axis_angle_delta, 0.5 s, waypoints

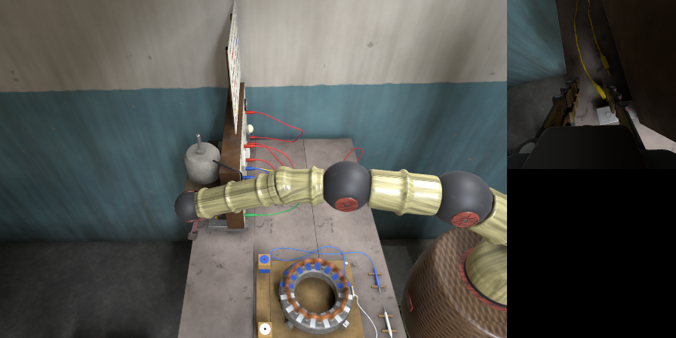R 854 -216 27, 2 -55 -84, -99 8 -8, 49. Base. Camera 596 461 984, 10 -68 -73, -99 -11 -3

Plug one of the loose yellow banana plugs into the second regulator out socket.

position: 1.2 0.2 0.0; rotation: 0.37 -0.72 0.58 0.2; gripper: 4.8
base: 0.0 0.0 0.0
